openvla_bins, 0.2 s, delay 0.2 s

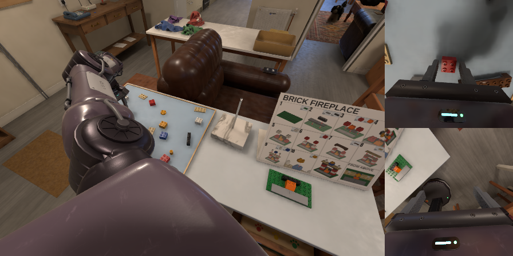R 517 239 170, 3 63 78, 51 66 -56, 110. L -388 -107 874, 0 64 77, -52 66 -54, 46. Base. Head 54 50. Camera 636, 0 -63 -77

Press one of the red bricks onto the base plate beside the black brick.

128 128 128 128 128 128 255 128 128 128 128 128 128 108 128 128 128 128 128
